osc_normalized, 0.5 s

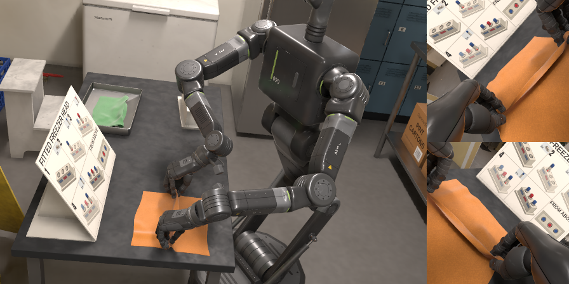R 482 58 24, 9 -3 -100, 94 -32 9, 0, tips 14 37 125, 22 52 126, 4 54 127, -13 47 121, -28 49 109. L 587 231 21, 4 -4 -100, -67 74 -6, 0, tips 16 -42 125, 22 -57 127, 3 -54 126, -13 -47 122, -28 -49 109. Base. Camera 1122 1074 1033, -50 -67 -55, -85 51 14

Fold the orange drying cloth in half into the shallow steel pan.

[0.003, 0.002, 0.162, 0.000, 0.000, 0.000, 1.00, 0.000, 0.000, 0.000, 0.000, 0.000, 0.000, 0.000, 0.000, 0.000, 0.000, 0.000, 0.000, 0.000, 0.000, 0.000, -0.005, 0.004, 0.161, 0.000, 0.000, 0.000, 1.00, 0.000, 0.000, 0.000, 0.000, 0.000, 0.000, 0.000, 0.000, 0.000, 0.000, 0.000, 0.000, 0.000, 0.000, 0.000, 0.000, 0.000, 0.000]
